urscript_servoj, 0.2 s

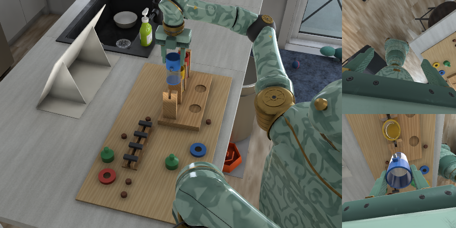R joints 79 120 -60 98 -128 133 -121, 178 -641 1183, 0 0 -100, -80 59 0, 51. L joints 135 15 -101 81 -92 119 -156, 435 49 1297, 0 0 -100, 0 -100 0, 110. Torso joints 381. Base. Camera 599 312 1983, -28 -64 -71, -92 40 0
servoj([1.3767, 2.0997, -1.0428, 1.7064, -2.2384, 2.3172, -2.1197]) # right
rq_move(136) # right
servoj([2.3562, 0.2650, -1.7626, 1.4185, -1.6130, 2.0755, -2.7181]) # left
rq_move(0) # left
set_torso([0.381])
set_base([0.000, 0.000, 0.0000])

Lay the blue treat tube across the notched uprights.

servoj([1.3912, 2.1028, -1.0671, 1.7117, -2.2350, 2.2987, -2.1105]) # right
rq_move(166) # right
set_base([0.000, 0.000, 0.0003])
